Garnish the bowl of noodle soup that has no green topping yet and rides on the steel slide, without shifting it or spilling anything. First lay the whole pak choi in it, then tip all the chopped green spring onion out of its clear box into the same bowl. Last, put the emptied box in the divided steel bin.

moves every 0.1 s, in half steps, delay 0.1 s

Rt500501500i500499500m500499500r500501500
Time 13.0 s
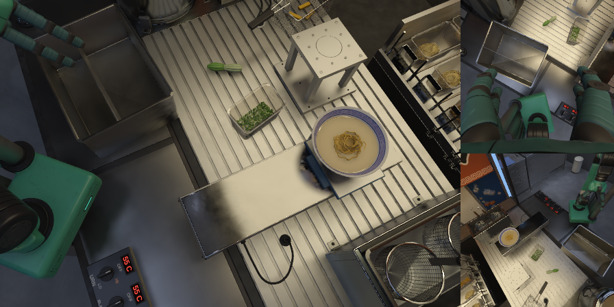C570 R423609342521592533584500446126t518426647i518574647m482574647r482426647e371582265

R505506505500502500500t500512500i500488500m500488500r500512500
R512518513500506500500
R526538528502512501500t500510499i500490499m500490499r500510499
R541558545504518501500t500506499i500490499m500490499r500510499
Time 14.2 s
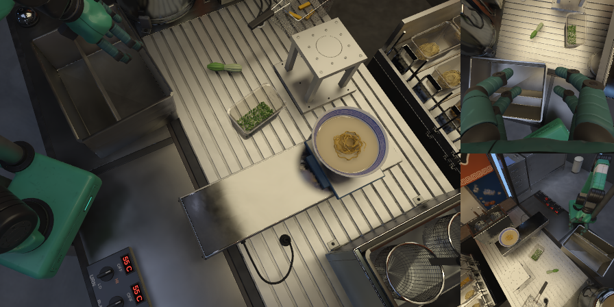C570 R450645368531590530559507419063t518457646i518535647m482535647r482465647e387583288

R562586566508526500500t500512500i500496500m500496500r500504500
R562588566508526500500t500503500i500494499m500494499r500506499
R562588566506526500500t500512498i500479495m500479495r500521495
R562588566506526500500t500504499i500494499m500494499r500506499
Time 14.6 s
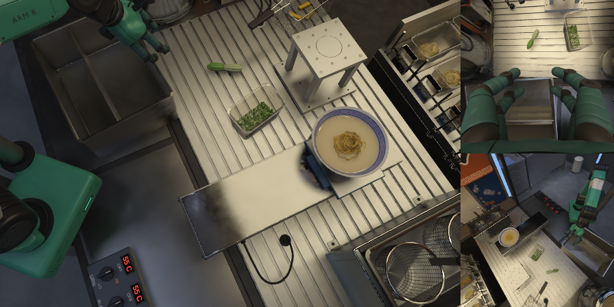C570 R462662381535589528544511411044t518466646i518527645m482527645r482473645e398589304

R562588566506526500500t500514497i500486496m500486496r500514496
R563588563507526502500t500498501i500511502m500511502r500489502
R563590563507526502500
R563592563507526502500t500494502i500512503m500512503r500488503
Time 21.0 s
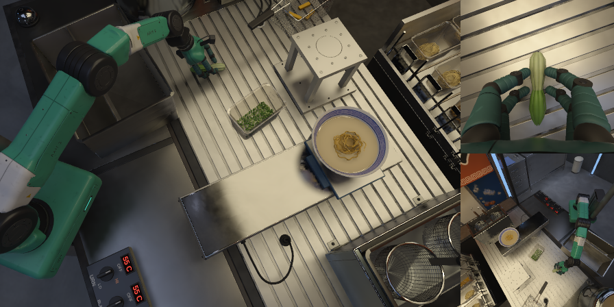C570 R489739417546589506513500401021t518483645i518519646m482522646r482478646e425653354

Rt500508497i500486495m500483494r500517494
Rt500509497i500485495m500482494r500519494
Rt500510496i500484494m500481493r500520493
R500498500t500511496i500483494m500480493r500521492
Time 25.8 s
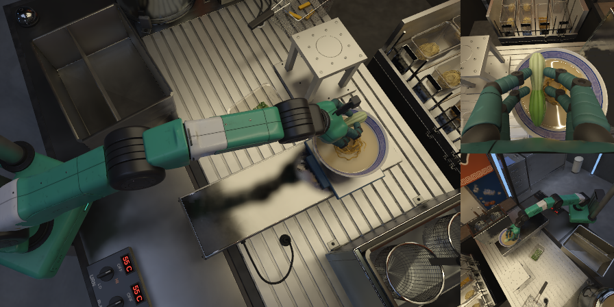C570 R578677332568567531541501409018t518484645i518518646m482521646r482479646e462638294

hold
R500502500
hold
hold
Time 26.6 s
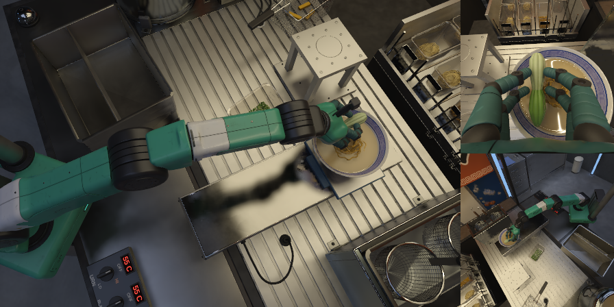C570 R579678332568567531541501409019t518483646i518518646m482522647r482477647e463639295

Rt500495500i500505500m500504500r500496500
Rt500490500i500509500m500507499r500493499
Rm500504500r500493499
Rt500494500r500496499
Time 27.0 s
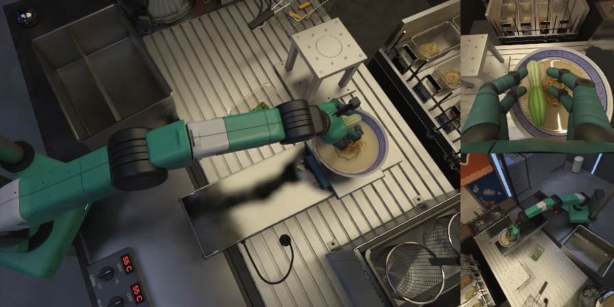C570 R579678332568567531541501409035t518474646i518526646m482528646r482470646e463639295

R500498500t500498501i500502501r500499501
R498492499r500501501
R493482496r500502500
R486466494
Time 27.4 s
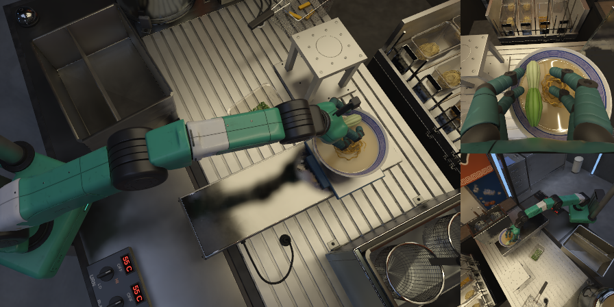C570 R578677332568567531541501409040t518472647i518528647m482528646r482469647e462638294

R481452491r500503500
R476444490
R476442488
R481450491
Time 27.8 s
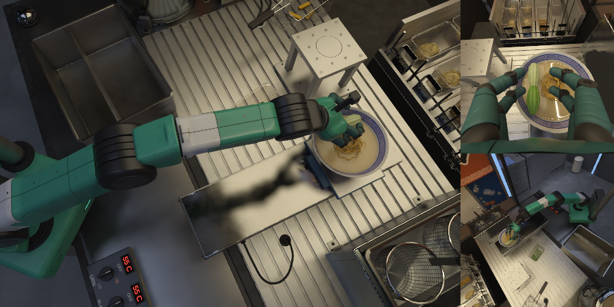C570 R574666330568566531541501409039t518472647i518528647m482528646r482472647e458629293

R486468494
R493484498
R498494499
hold
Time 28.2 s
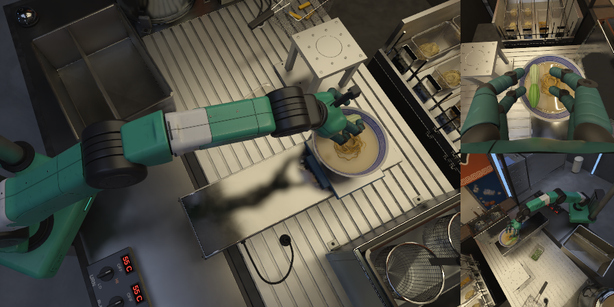C570 R572662329568567531541501409039t518472647i518528647m482528646r482472647e456626292

hold
hold
R491504505497500503500t500488500i500512500m500511500r500489500
R477508513493498506500t500476500i500524500m500523500r500477500
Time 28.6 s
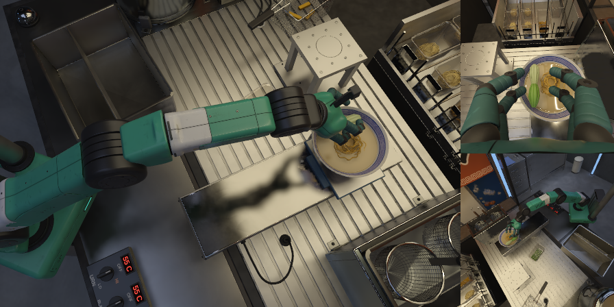C570 R572662329568567530541500409044t518470647i518530647m482530646r482470647e456626292

R453516525489496511500t500467500i500533500m500533500r500467500
R432524538483494515500t500465499i500533500m500533500r500467500
R415528544480492516500t500477500i500525499m500524500r500475499
R408532548478490517500t500489499m500514499
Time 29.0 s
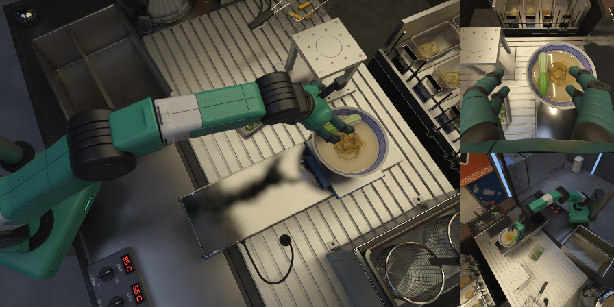C570 R560666336561575526544495410124t518429647i518569648m482569647r482432648e450619297

R408540548480488516500t500497499
R411548547481488514500r500498500
R417560546485488513500t500499500
R424566546486488510500
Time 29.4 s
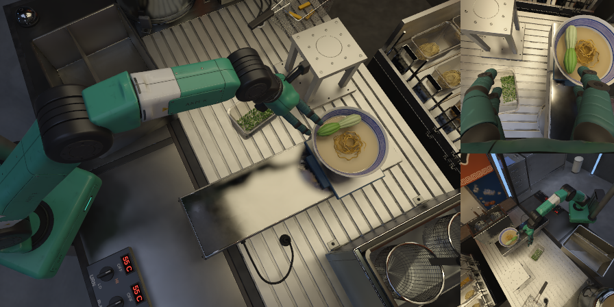C570 R542676345552583520552488415126t518426646i518574647m482574647r482426647e442613302

R427572543490490507500
R429574544491490505500
R427572543493490504500
R428572541493490506500
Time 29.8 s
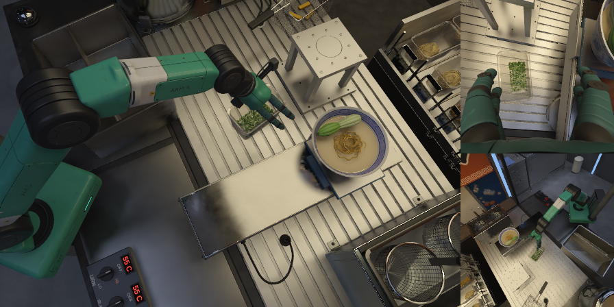C570 R528690354547586518558485420126t518426647i518574647m482574647r482426647e437611307

R441578535493494506500
R457576526495496504500
R477562515
R491540507
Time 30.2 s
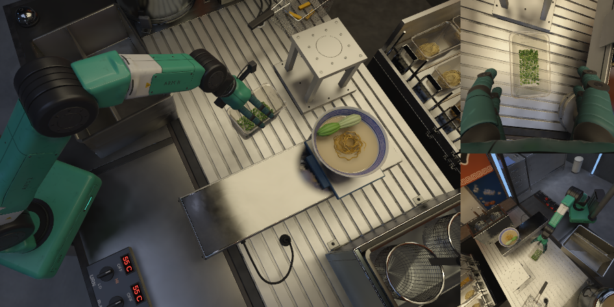C570 R519704360544588516561484423126t518426647i518574647m482574647r482426647e436613313

R500520500
R500512500
hold
hold
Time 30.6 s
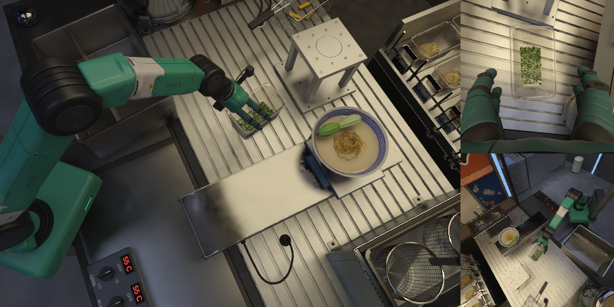C570 R519707360544588517561484423126t518426647i518574647m482574647r482426647e437614313

hold
R500510500
R501524502
R502548501
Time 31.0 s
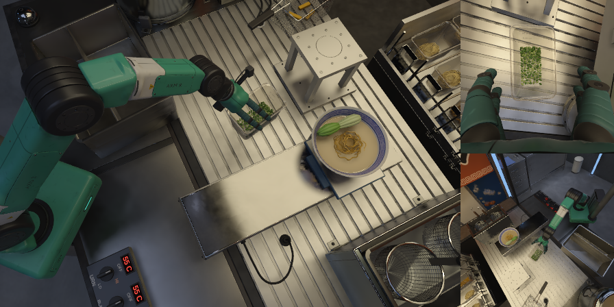C570 R519709360544588517561484423126t518426647i518574647m482574647r482426647e438615314

R503562503
R502568501
R501562502
R500548500
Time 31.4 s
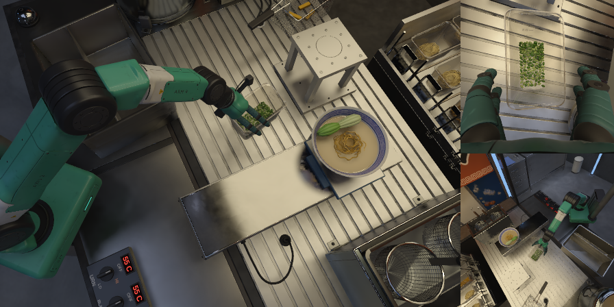C570 R519722360544588517561484423126t518426647i518574647m482574647r482426647e442621316

R500532500
R500516500
R500506500
hold
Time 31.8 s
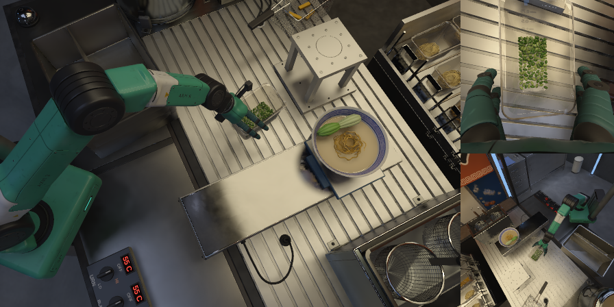C570 R519726360544588517561484423126t518426647i518574647m482574647r482426647e443623317

hold
Rt500512500i500488500m500488500r500512500
hold
Rt500511499i500490499m500489499r500510499
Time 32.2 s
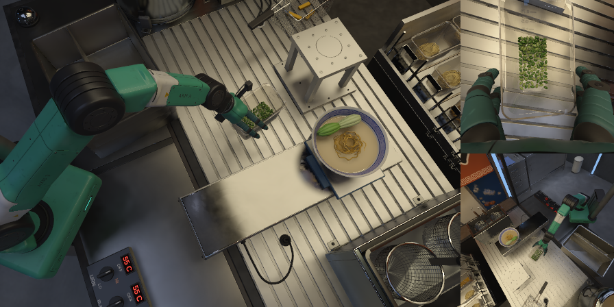C570 R520726360544588517561484423113t518435647i518564647m482565647r482435648e443623317

Rt500507499i500490499m500489499r500509499
Rt500506500i500502500m500488500r500511500
Rt500505500m500487500r500506500
R500500500t500506500m500494500r500497500
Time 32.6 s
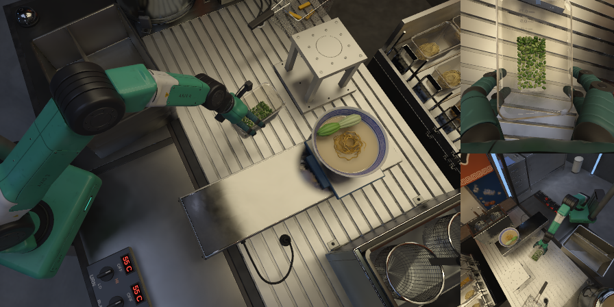C570 R519726360544588517561484423104t518443647i518563647m482553646r482443646e443623317

Rt500501500i500498500m500498500r500502500
Rt500506502i500480502m500483501r500520501
Rt500518501i500463500m500466497r500538497
Rt500528499i500455496m500454492r500547493
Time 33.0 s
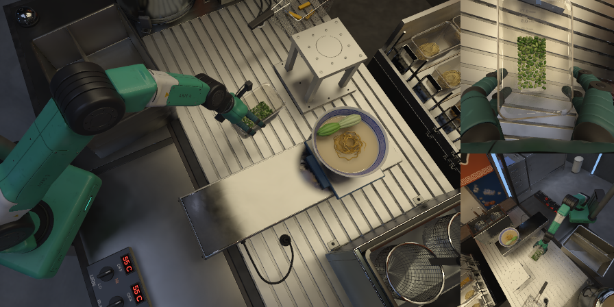C570 R520726360544588517561484423098t518444647i518558647m482550646r482445647e443623317

Rt500528499i500457497m500458493
Rm500460494
hold
R500492500
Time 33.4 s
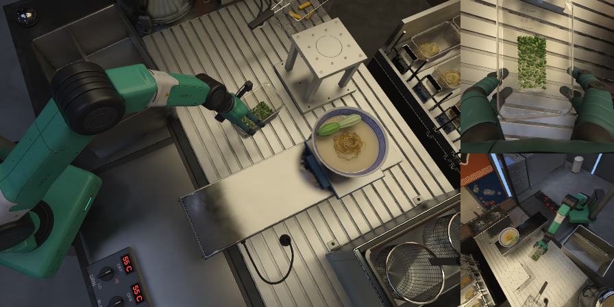C570 R519726360544588516561484423096t518446647i518557647m482548645r482446646e443623317

R501476498
R502450491498498499500
R503420481496494499500
R502398464492492500500
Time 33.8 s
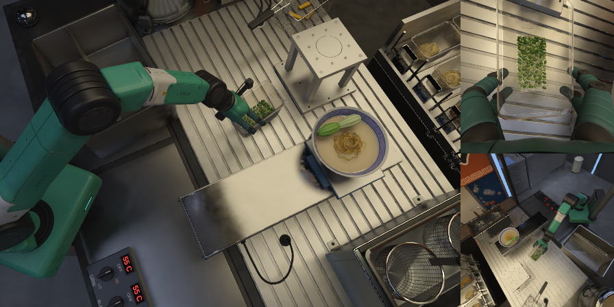C570 R520718359544588516562482424096t518445647i518557647m482548645r482446646e441619315

R505390449488488501500
R507394436484486500500
R509400427482484501500
R509408419480484501500
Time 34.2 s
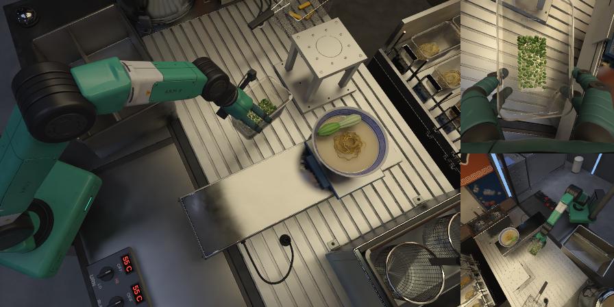C570 R521698347542590511569476432096t518446647i518557647m482548645r482446646e435608306

R509410414480484501500
R508416411478484502500
R512420408478484502500
R515422405477484500500
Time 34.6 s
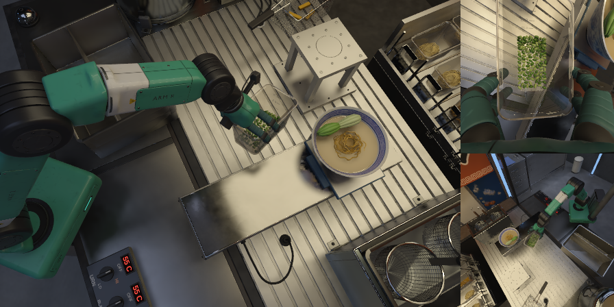C570 R522681329540592502577468444096t518446647i518557647m482548645r482446646e431602298

R519426405477484500500
R527426403477484500500
R536428405479484500500
R545430409481486499500
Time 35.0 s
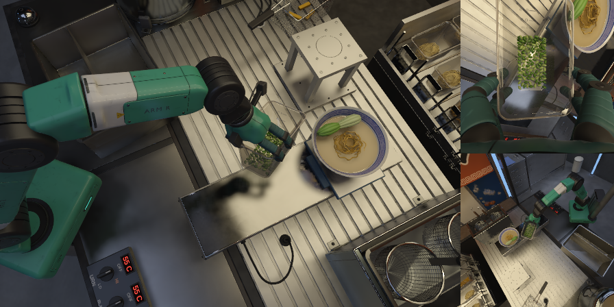C570 R527666310540592493582461459096t518446647i518557647m482548645r482446646e431600291

R553436415481486497500
R564442418480486495500
R577454418481484493500
R586470422481484491500
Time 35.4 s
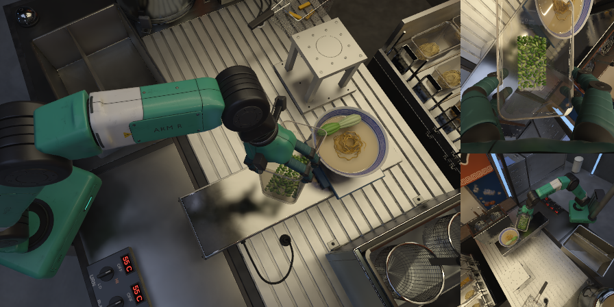C570 R539655293543589486585455473096t518446647i518557647m482548645r482446646e438605286

R594494426480484487500
R595518438477484486500
R594536449477484484500
R580536467480486487500
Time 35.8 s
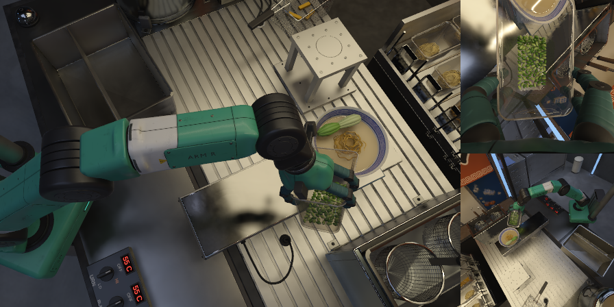C570 R557657280551583479583446489096t518446647i518557647m482548645r482446646e451617283

R558520486487490489500
R533504499492496494500
R513498503496498495500
hold
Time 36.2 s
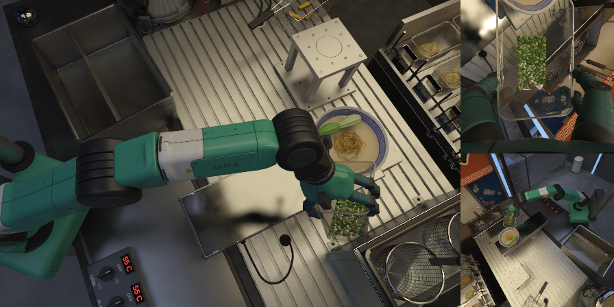C570 R565660278556579475581442497096t518446647i518557647m482548645r482446646e457624284

hold
hold
hold
hold
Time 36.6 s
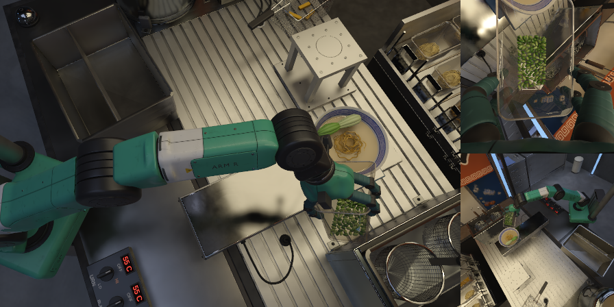C570 R565660278556579475581441497096t518446647i518557647m482548645r482446646e456624284

R501494504496500499500
R503488510491500496500
R507480519481500491500
R509470526472498487500
